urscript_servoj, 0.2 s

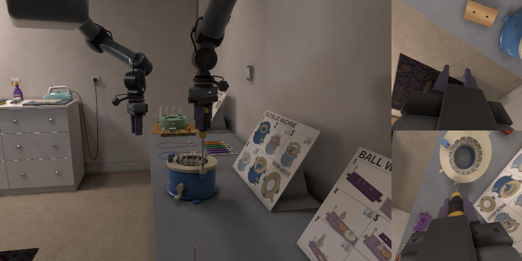R joints 85 30 -115 104 -65 -11 52, 415 -144 274, 0 0 -100, 94 35 0, 30. L joints 51 48 -93 111 -68 -35 147, 310 215 189, 0 0 -100, 0 -100 0, 36. Torso joints 743. Base. Camera -71 -932 473, 49 84 -23, 87 -50 1
servoj([1.4816, 0.5217, -1.9988, 1.8172, -1.1270, -0.1834, 0.9104]) # right
rq_move(174) # right
servoj([0.8983, 0.8415, -1.6164, 1.9441, -1.1798, -0.6023, 2.5578]) # left
rq_move(157) # left
set_torso([0.743])
set_base([0.000, 0.000, 0.0000])

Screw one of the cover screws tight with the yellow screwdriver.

servoj([1.5179, 0.5063, -2.0507, 1.8254, -1.0903, -0.1641, 0.4586]) # right
rq_move(255) # right
servoj([0.8979, 0.8406, -1.6165, 1.9432, -1.1792, -0.6025, 2.5576]) # left
